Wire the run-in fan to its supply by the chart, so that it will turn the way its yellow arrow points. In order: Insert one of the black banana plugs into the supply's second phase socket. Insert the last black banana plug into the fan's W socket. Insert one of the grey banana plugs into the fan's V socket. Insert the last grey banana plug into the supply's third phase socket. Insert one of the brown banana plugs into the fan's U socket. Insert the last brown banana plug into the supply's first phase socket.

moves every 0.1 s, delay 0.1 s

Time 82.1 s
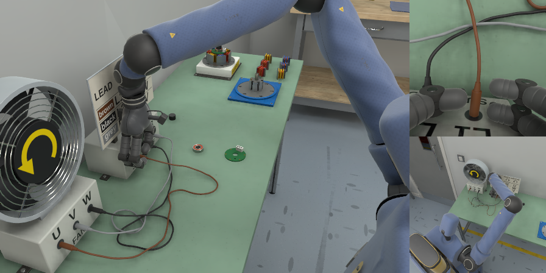C535 R458652449501600501472501404028t500474658i515524660m485524660e567541470

R515462493t500489501e519483490
R524454490t500499500e526478488
R531451487t500504500e532477489
R534454486t500504500i500501500m500501500e534478490
R534457486e533480489
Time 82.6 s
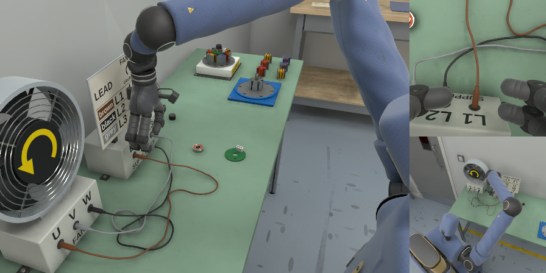C535 R469631446500600501472500404051t500461660i515535662m485535662e583530465

R533460487e530483489
R528466488e525486489
R522472490e520488489
R516479492
R512486494
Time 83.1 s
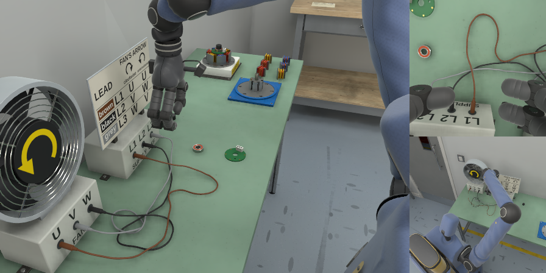C535 R483613440500600500472500404050t500463660i515536662m485535662e598522460

R507492497
hold
hold
hold
R500499498
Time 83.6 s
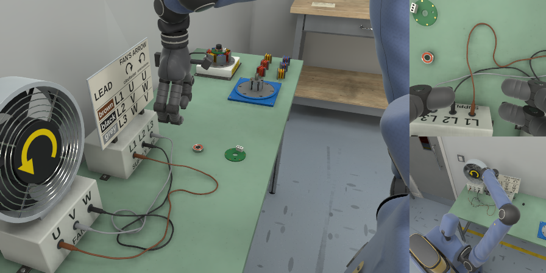C535 R486611440500600500472500404050t500463660i515536662m485535662e599521459

hold
hold
R500499498
hold
hold
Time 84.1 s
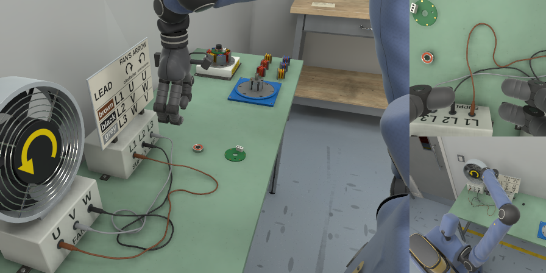C535 R486611440501600500472500404050t500463660i515536662m485535662e599521459

hold
hold
hold
hold
hold
